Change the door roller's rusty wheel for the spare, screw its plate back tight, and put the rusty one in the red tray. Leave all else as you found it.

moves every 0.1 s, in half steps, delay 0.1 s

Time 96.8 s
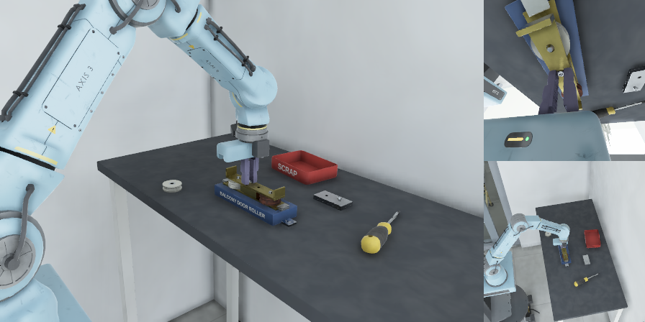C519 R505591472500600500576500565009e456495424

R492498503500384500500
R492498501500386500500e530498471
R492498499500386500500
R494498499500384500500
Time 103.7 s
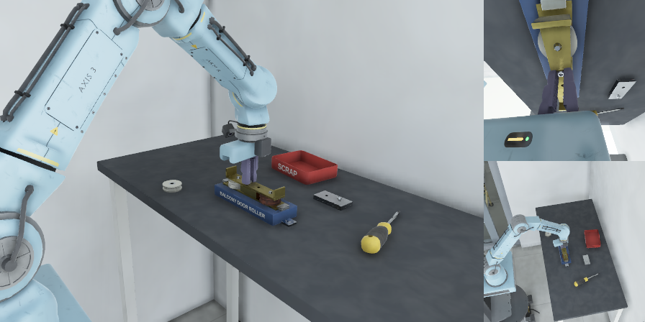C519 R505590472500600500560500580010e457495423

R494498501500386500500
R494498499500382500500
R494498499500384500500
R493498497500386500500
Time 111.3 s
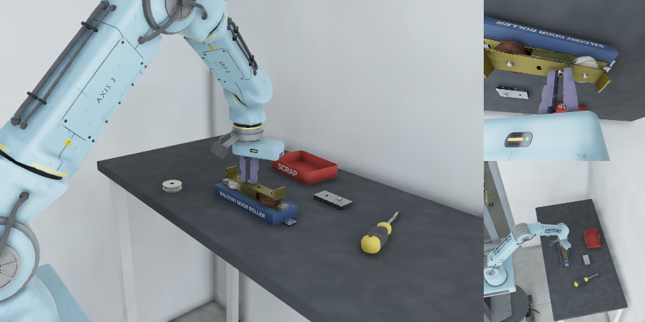C519 R503590472501600500406501535010e469495412

R499498494500390500500
R499498494500390500500
R501498496500392500500
R501498496500394500500
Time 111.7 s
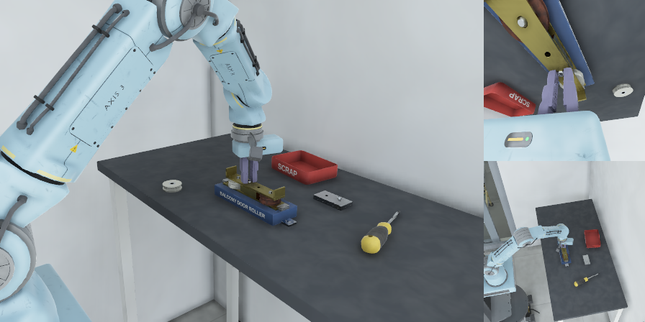C519 R503590471500600500412500453010e474496407

R504498497500396500500
R504498497500394500500
R504498499500396500500
R504498499500406500500
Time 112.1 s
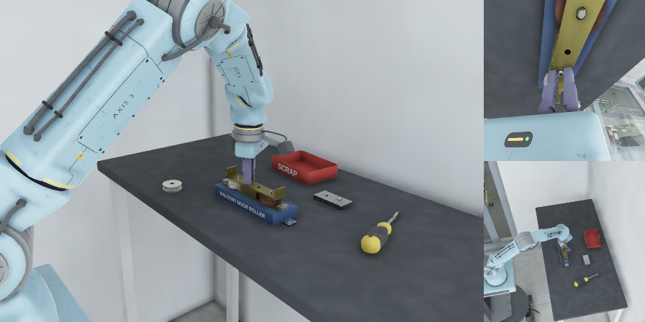C519 R504590470500600500471500404010e479498403

R502498500500434500500
R502498500502460500507
hold
R500498500500496502500
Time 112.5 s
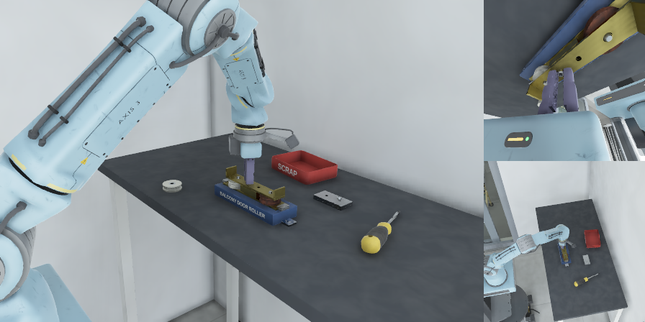C519 R504590470500600501516500401016e483500401

hold
R498500500500520500500
R495500497500558500500
R493500495500588500500e483486507
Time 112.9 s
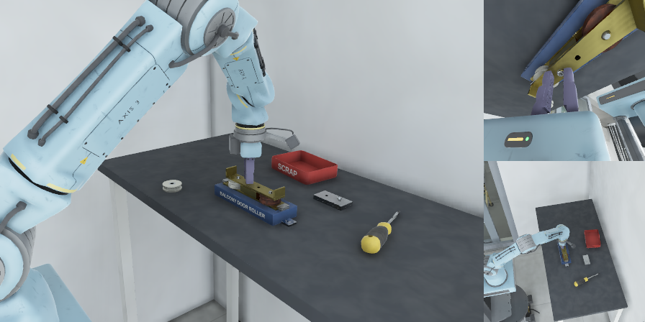C519 R504590470500600500505500400017e483500401

R493500497500602500500
R494500503500604500500
R495500505500606500500
R495500505500610500500
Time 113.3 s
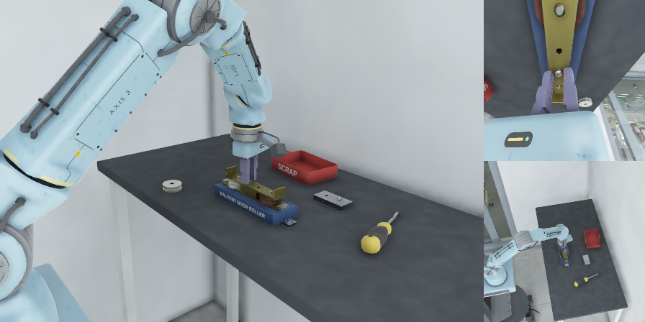C519 R503590470500600500434500425017e478497403

R495500507500610500500
R497500508500610500500
R501500508498610500500
R501500508498610500500
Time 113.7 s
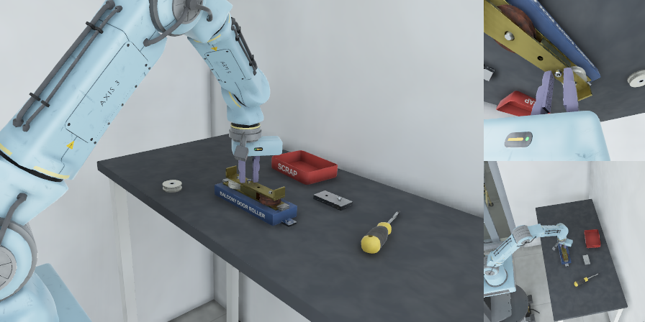C519 R502590471500600500400500499017e472495409

R501500508500612500500
R503500508500612500500
R507500505500614500500
R507502505500614500500e483502521
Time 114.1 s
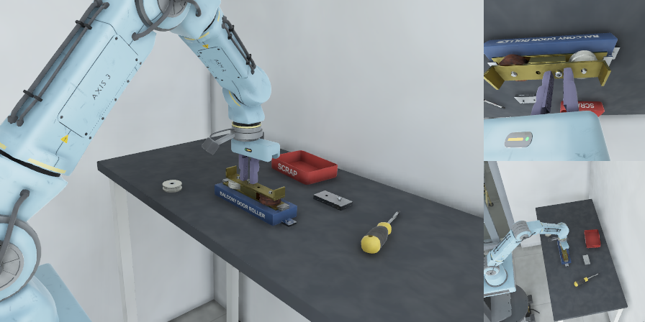C519 R503590473500600500434500575017e466494414

R507500503500614500500
R508500501500616502500
R508500499500614500500
R510502497498616500500
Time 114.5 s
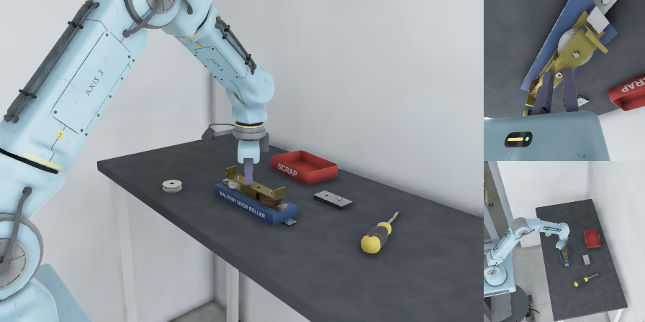C519 R504590473500600500515500599017e461494419

R508500497500614502500
R507500495500614500500
R505500491498614500500
R501502494500614500500
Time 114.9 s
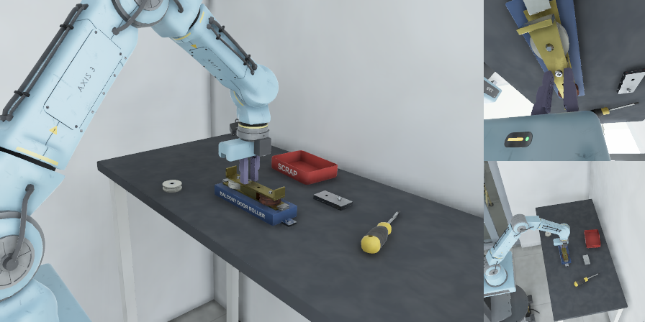C519 R506590472500600500585500552017e456495425

R501500492500616500500
R499500492500612500500
R499502492500614500500e475506520
R497502492500612500500e475506520
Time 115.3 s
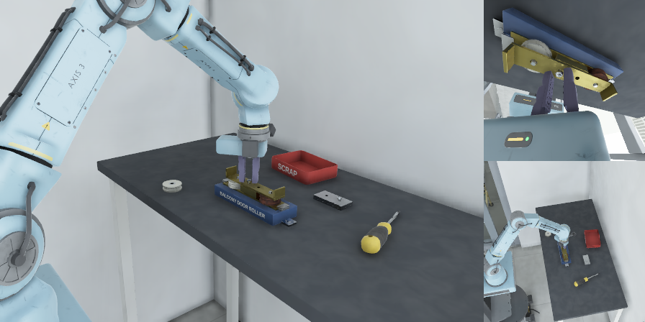C519 R506590471500600500595500468017e450496430

R495500497500588500500
R492498501500556500483
R496500501500528500500
hold
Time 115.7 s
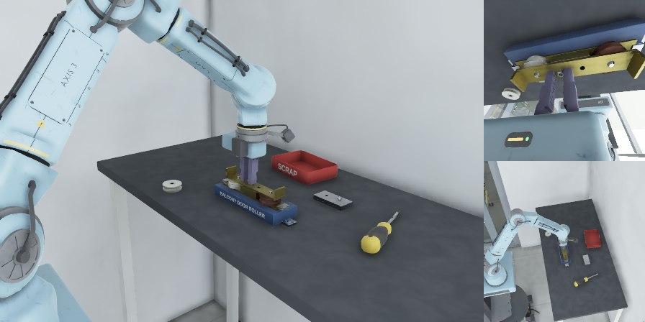C519 R505590470500600500562500422010e445497434

hold
hold
hold
R500500502500458500500
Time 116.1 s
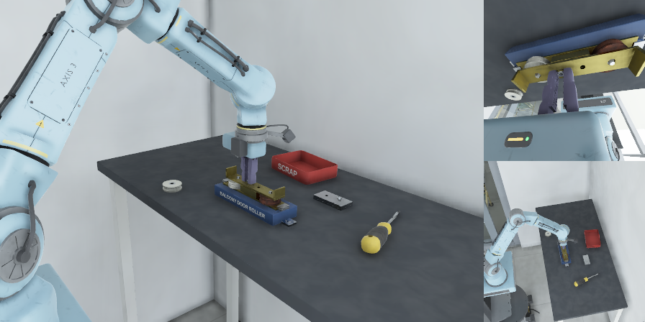C519 R505590470500600500561500421010e444497434

R503500504500416500500
R503500504500396500500
R501500506500388500500
R501500506500386500500
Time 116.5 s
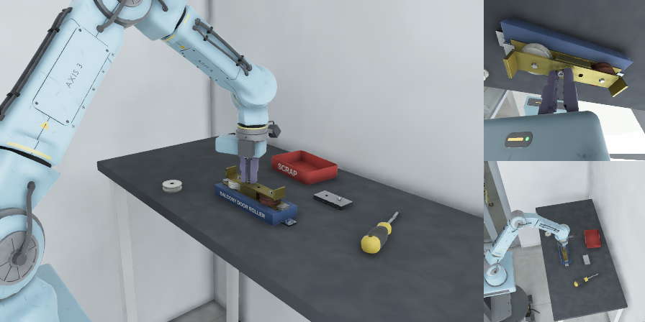C519 R505590471500600500596500472010e448496430

R499500506500386500500
R497500505500386500500
R497500505500386500500
R495500505500384500500
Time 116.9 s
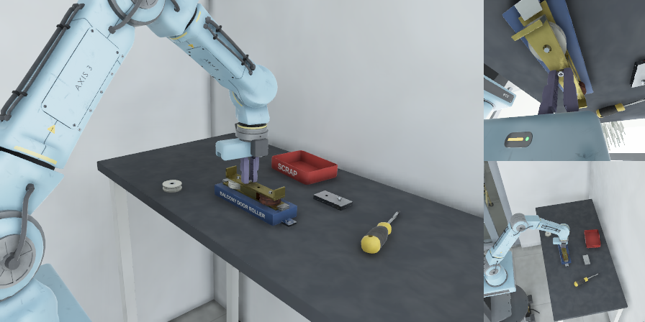C519 R505590472500600500583500556010e454495425

R494500503500386500500
R492500503500386502500
R492500501500386502500e530500471
R492500499500386500500
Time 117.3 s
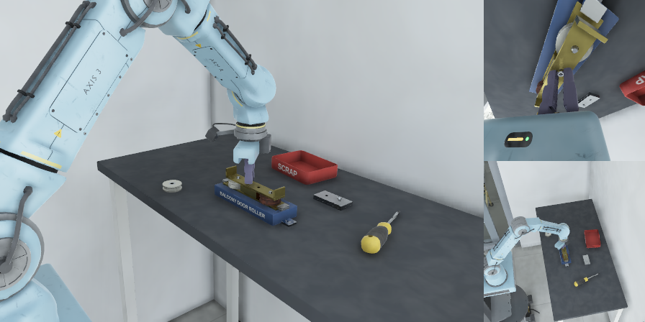C519 R505590472500600500511500599010e460494420

R492500499500384500500
R493500497500386500500
R493500497500384500500
R495498495500390500500
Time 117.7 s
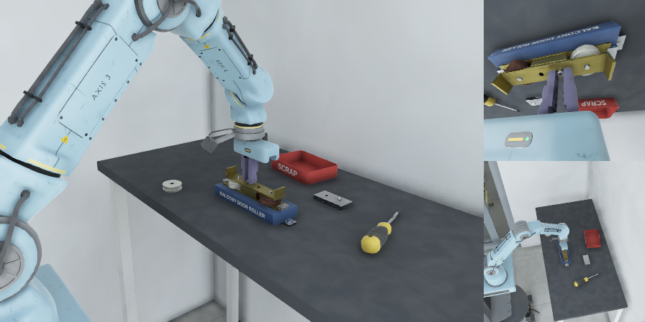C519 R504590472501600500430500571010e466494415

R495498495500390500500
R497498494500390500500
R497498494500390500500
R499498494500394500500
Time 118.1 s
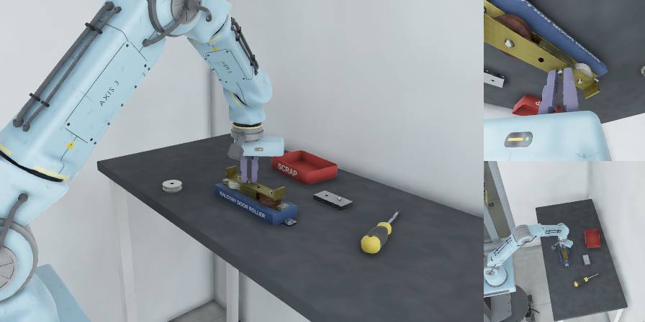C519 R503590471500600500401501485010e472495409

R501498494500392500500
R501498496500392500500
R503498495500394500500e531514477
R504500497500396500500
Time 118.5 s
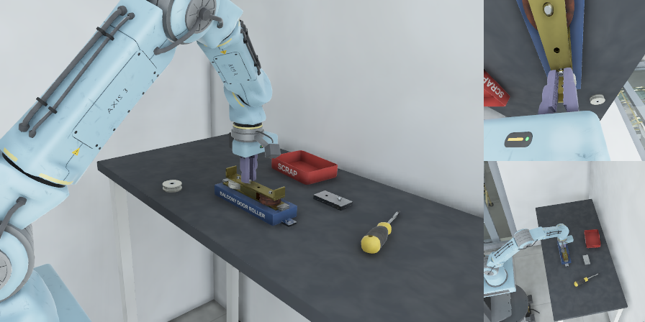C519 R503590470500600500436500423010e476497405

R504502497500398500500
R504500499500406500500
R504500499500432500500
R502500502500458500500
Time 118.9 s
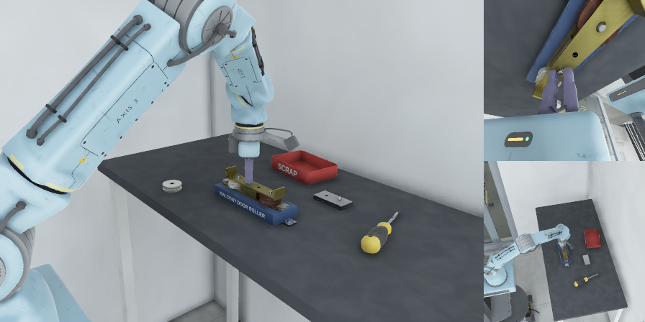C519 R504590470500600500503500400010e482500401

R500496500500482500500
hold
R500498500
hold
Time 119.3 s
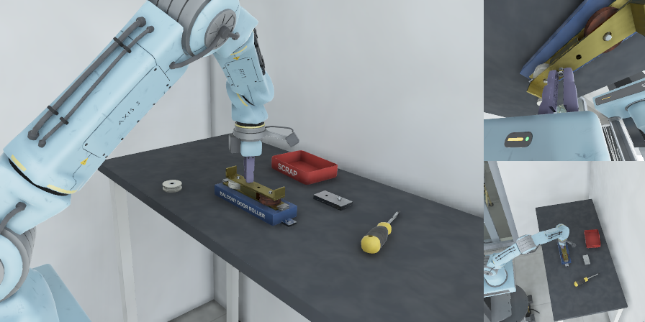C519 R504589470500600500516500401010e483500400

hold
R500494500
R500488500
R500480500
R502480500500502500500
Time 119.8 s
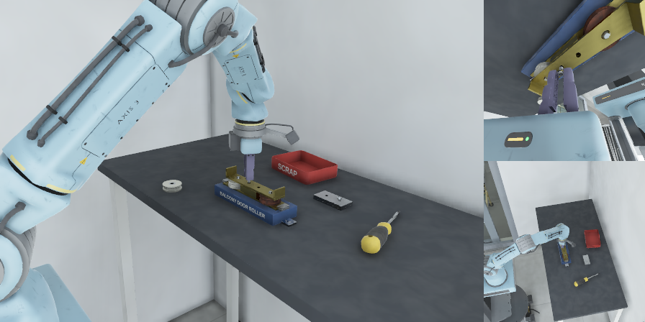C519 R504587470500600500516500401010e482500400

R510488501500518500500
R521498503500538502500
R535504505500562502500
R547506505500582500500
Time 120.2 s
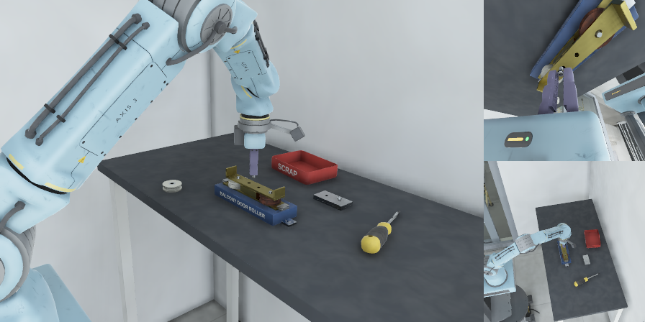C519 R508585470500600501495501400010e482499400

R556506508500596500500
R558508510500604500500e510522525
R560510510498606500500e512526527
R562512509498606500500e511528531
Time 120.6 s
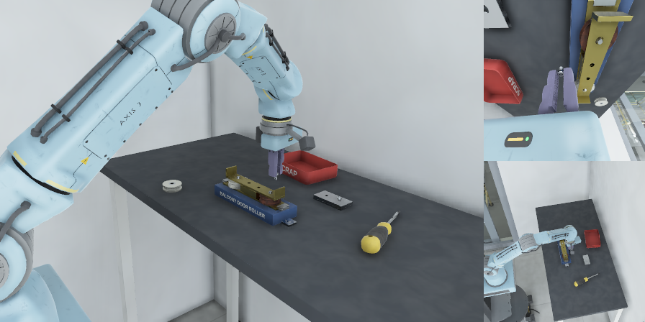C519 R520587472500600501428500430010e483503405

R560512511500604498500e511528533
R564514511500608498500
R562514511500608500500
R562516511500604500500
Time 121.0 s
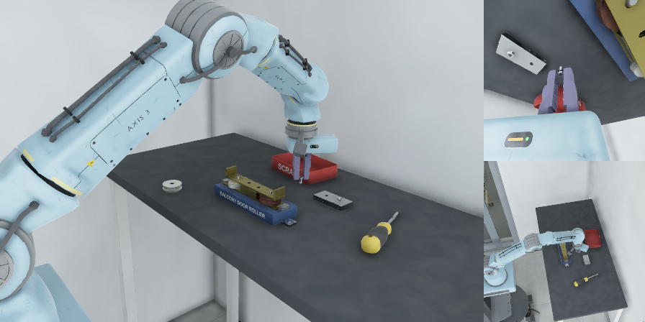C519 R534590474500600500400500503010e486510412

R562516509500600500500
R554516508500586500500
R537520507500560500500
R521522503500534500500
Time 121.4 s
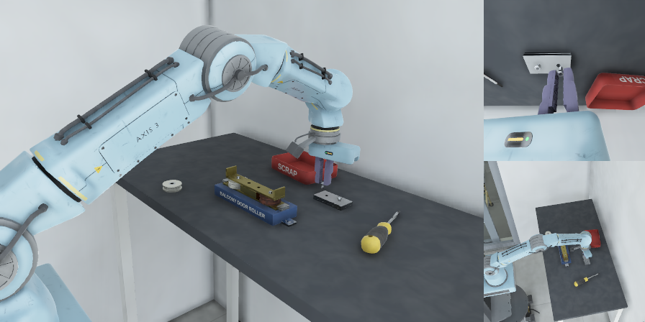C519 R546593476500600500426500567010e489520420

R508514501500514500500
hold
hold
hold
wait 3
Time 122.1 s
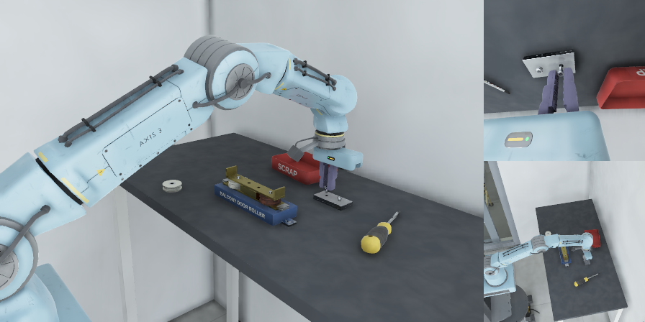C519 R548596476500600500433500574010e490524422

R500502500
R500506500
R500510502
R500510500
R500508500
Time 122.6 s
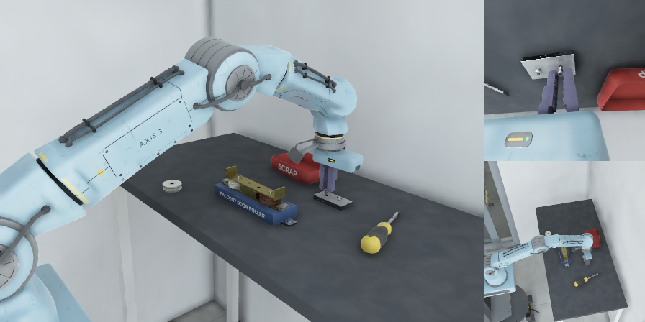C519 R548597477500600500433500574010e491524422

R500508500
R500510500
R500508500
R500506500
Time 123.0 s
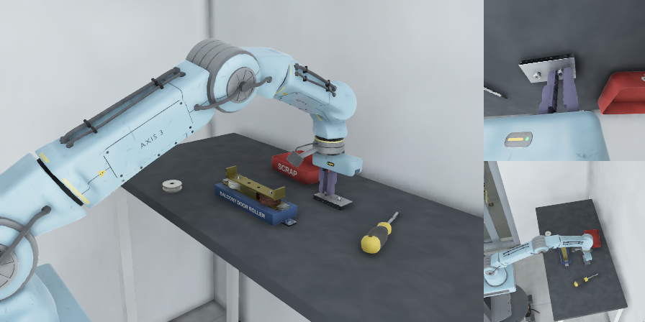C519 R548599476500600500433500574010e491525422

hold
R500500500
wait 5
R500500500500500500510
R500500500500500500507
hold
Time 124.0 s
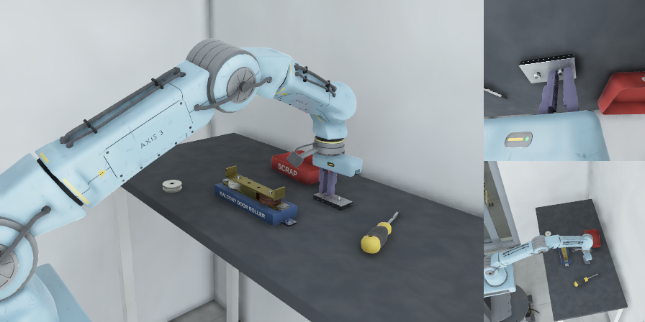C519 R548599476500600500433500574010e491525422

hold
hold
R498500502
R497496505
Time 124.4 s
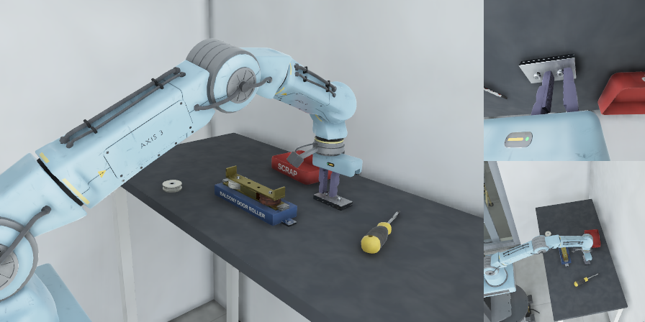C519 R548599476500600500433500574017e491525422

R497486505
R498476502500502500522
R490478499500514500500
R473486498498530500500
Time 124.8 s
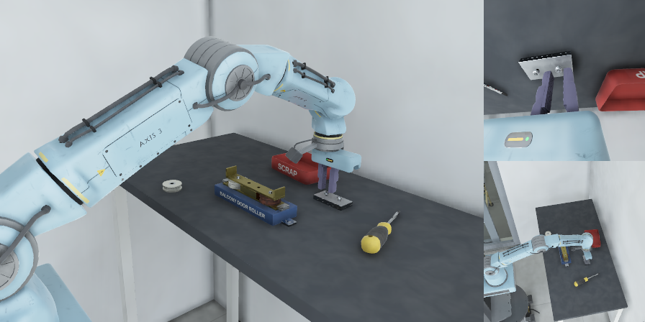C519 R547596477500600500433500574020e490524422

R453484497498554500500
R437478495500574500500
R426476494500586500500
R424478493500592500500
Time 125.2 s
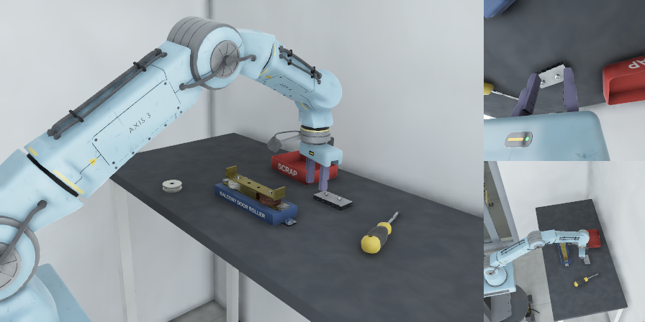C519 R538592477500600500466500594039e483514422

R426482491500594500500
R424484489498598502500
R428486488498594502500
R435490485500588500500
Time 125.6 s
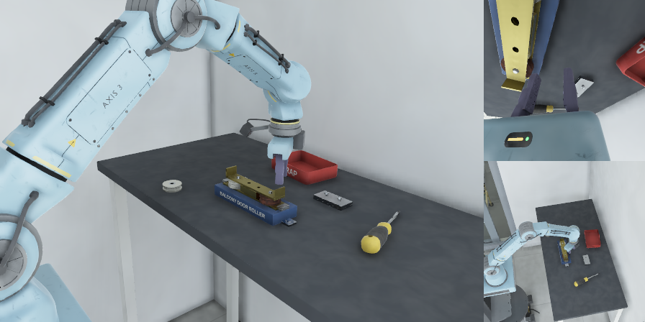C519 R521588475500600500536500593039e469502423

R449498485500570500500
R471514492498540502500
R488524498498518502500
R496522499500506500500
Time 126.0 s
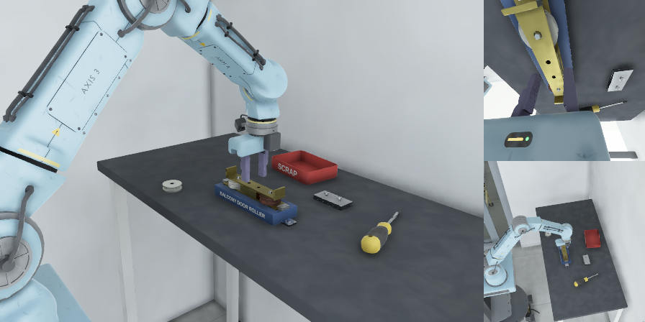C519 R510588472500600500576500564039e459496424

R498514498
R495508497
R493504497500500500487
hold
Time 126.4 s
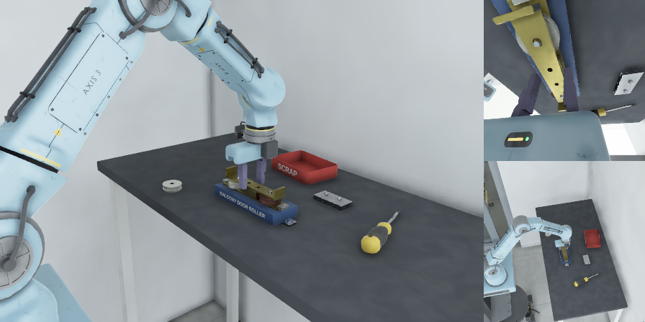C519 R509592472500600500578500562039e459496424

hold
hold
R502500500500500500493
hold
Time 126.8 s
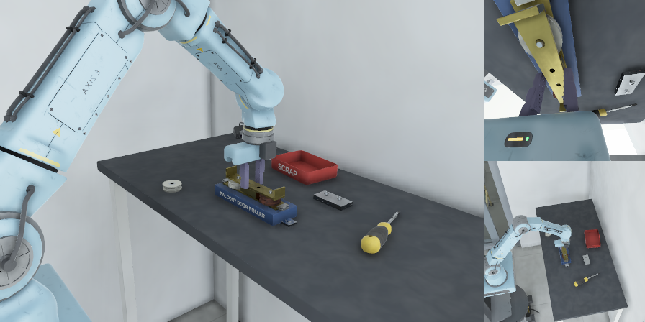C519 R509592472500600500578500562030e459496424

R500500500500500500504
hold
hold
hold
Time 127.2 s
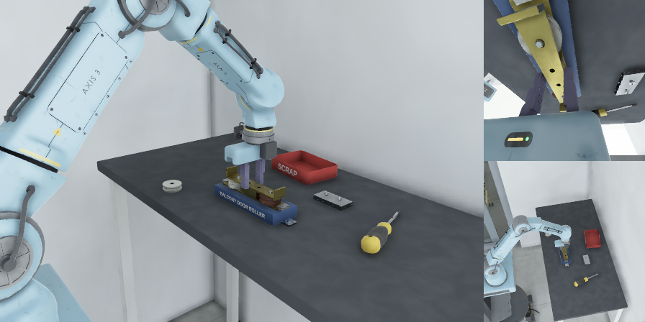C519 R509592471500600500578500562030e459496424

hold
R500484500
R500470498
R493464495
R484468486
